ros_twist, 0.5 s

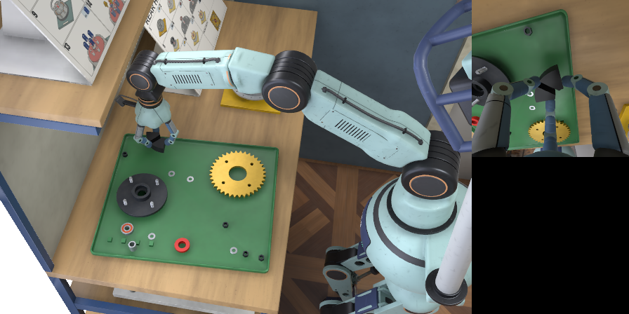R 649 -90 71, 0 0 -100, -63 -78 0, 40, tips 0 -27 147, 25 15 147, -25 14 147. Base. Camera 290 795 1255, 9 -59 -81, -98 -17 1

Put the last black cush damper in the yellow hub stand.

twist: {linear: {x: -0.171, y: -0.195, z: 0.140}, angular: {x: 0.00, y: -0.01, z: 1.48}}
gripper: {position: 0.025}
thumb: {thumb_x: 0.000, thumb_y: 0.000, thumb_z: 0.000}
index: {index_x: 0.000, index_y: 0.000, index_z: 0.000}
middle: {middle_x: 0.000, middle_y: 0.000, middle_z: 0.000}
cmd_vel: {linear: {x: 0.000, y: 0.000}, angular: {z: 0.000}}
